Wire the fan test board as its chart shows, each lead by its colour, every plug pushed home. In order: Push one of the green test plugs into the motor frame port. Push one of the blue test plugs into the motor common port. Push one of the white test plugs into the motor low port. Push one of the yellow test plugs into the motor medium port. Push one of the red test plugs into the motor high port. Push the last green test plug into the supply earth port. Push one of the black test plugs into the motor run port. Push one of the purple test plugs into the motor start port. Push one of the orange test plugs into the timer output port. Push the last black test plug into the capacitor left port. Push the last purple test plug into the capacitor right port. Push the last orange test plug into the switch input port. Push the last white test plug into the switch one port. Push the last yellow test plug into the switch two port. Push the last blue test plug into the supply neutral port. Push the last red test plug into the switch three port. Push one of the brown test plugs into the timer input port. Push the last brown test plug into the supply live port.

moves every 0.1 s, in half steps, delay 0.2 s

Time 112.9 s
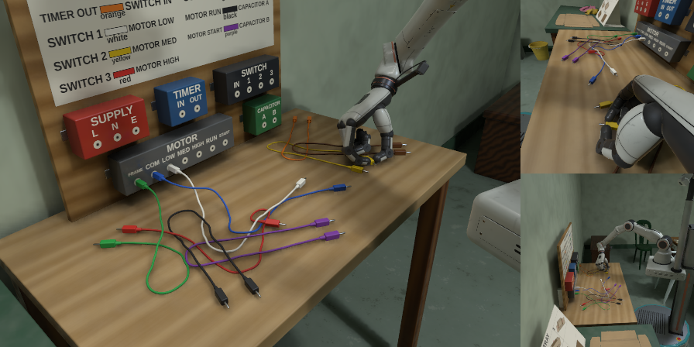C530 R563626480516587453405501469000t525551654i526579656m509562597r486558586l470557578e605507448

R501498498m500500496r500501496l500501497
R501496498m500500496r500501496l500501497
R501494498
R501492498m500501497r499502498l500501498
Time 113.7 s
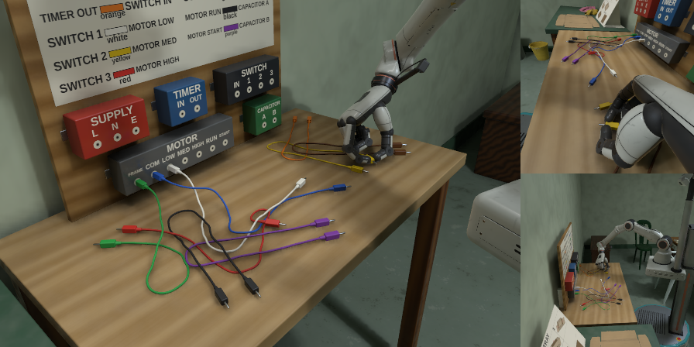C530 R563625480516587453405501469000t525551654i526579656m509564589r485561579l469559572e605506448

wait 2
R503498499500486500500
R504500499500472500500
R503500499500468500500t501509496
R503500497500468500500t501511495i502489494
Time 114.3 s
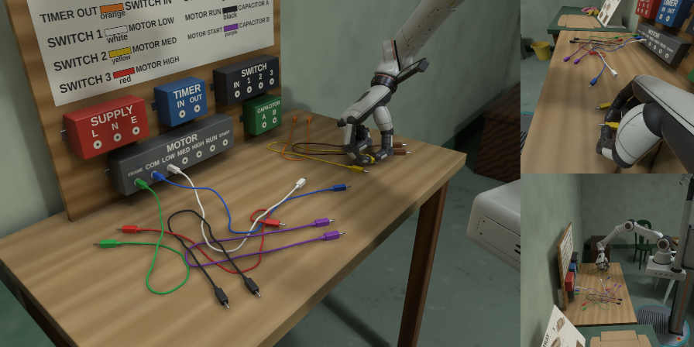C530 R563625480519587455407500462000t525551654i526579656m509564589r485561579l469559572e603509448

R503500497500466500500t501513494i502487493
R503502497499468497500t502515493i503485492
R503502499499480497500t502517491i503484490
R501504498t502520490i503482489
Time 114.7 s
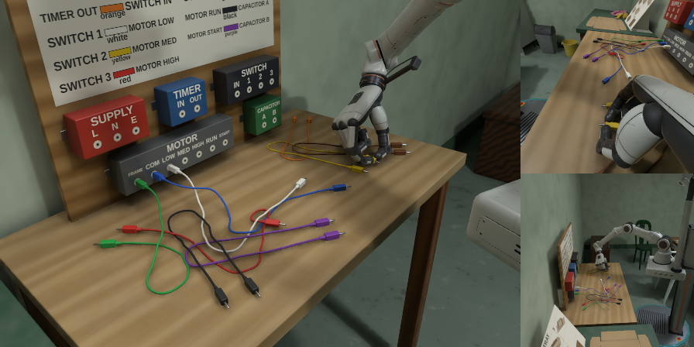C530 R564625481530587462421500439000t525551654i526579656m509564589r485561579l469559572e598515449

Ri504482489
Rt501516492i502486492m500500499r500501499
Rt501511495i500489494m500501498r500502498l500501499
Rt501509495i502491495r500501498
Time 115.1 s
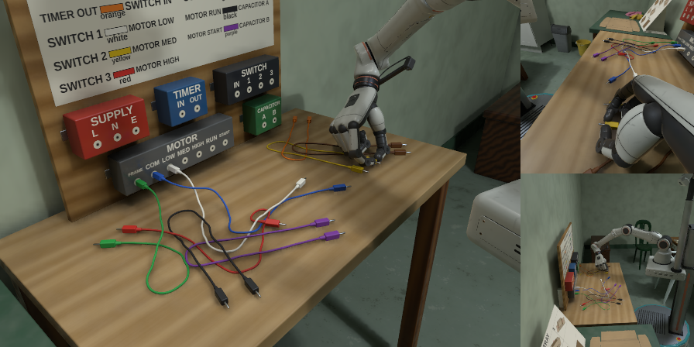C530 R565626481532587462423501436000t525551654i526579656m509564589r485561579l469559572e597516449

Rt501506497i501494497r500500499
Rt500502499i500498499m500499501r500499501l501499501
Rt499500500i500501500
Rt500499500i500501500
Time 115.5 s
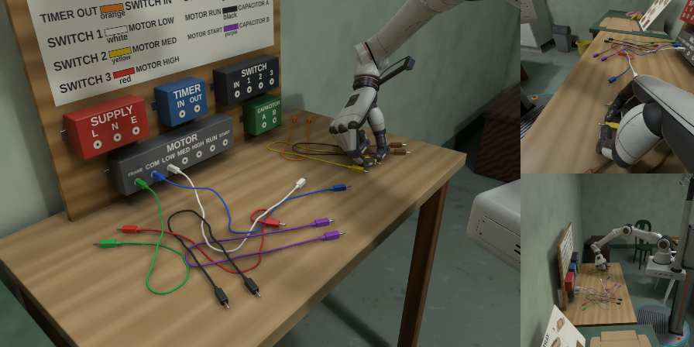C530 R565626481532587462423501436000t525551654i526579656m509565587r486562578l468560571e597516449

Rt500498500i500502500
Rt500498500i500502500
Rt500494500i499507500m500499503r500499502l500499502
Ri499507500m500499508r500496504
